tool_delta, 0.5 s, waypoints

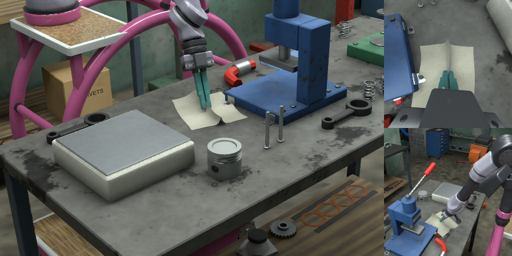R 12 735 1556, 16 87 -47, -95 1 -31, 3. Camera 756, -2 46 89, 100 3 0

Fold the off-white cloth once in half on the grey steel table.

R502518502499500500502
